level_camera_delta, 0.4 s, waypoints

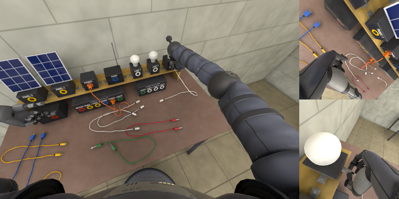R 159 503 651, -29 92 25, 92 20 35, 0, tips 16 36 105, 18 56 108, 7 45 62, -10 43 56, -22 42 50. L -445 424 269, 91 25 34, 31 -94 -14, 71, tips 15 12 123, 15 -104 124, 6 -44 74, -10 -40 66, -21 -39 60. Base. Head 0 53. Camera 656, 0 79 61, 100 0 0

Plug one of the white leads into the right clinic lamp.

R491498510500500500501t505520488i505480485m500499501r500499501l500500500 L500501501500500500501t500500500i500498500m500500500r500500500l500500499 B500500500
